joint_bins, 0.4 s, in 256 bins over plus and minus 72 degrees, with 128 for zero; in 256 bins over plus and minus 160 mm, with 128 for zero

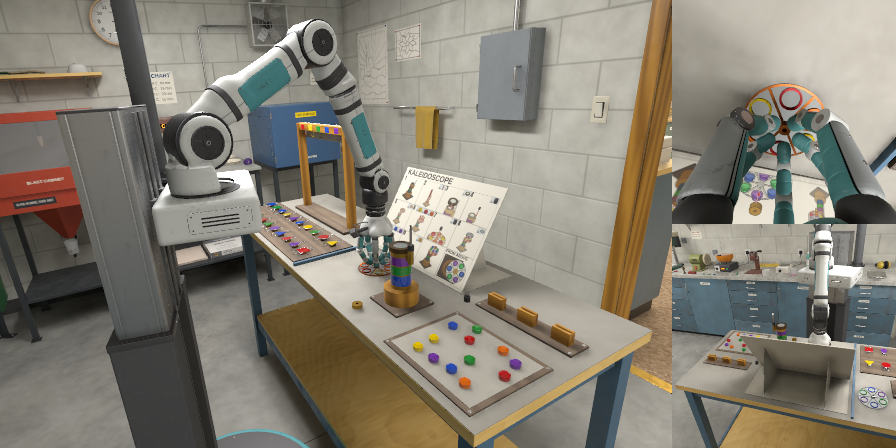R joints -22 52 106 0 22 -45, 516 181 23, -1 0 -100, 41 91 0, 23, tips 0 -21 145, 19 -6 145, 11 15 145, -11 15 145, -18 -6 144. Torso joints 806. Base. Camera 121 -896 535, 23 92 -32, 96 -26 -6

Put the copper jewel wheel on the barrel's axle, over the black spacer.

128 130 127 128 128 127 33 128 130 129 127 129 130 127 128 129 129 127 129 129 128 129 128 128 128 128
